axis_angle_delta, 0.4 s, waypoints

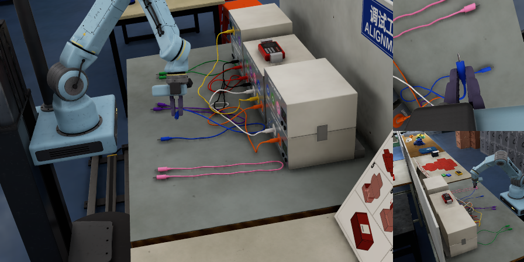R 415 -224 130, -10 -37 -92, -97 23 1, 11. Base. Camera 380 -1637 889, 5 86 -51, 99 -13 -11

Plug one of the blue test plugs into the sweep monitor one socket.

position: 4.8 -0.3 2.9; rotation: 0.00 -0.02 1.00 40.4; gripper: 0.0
base: 0.0 0.0 0.0
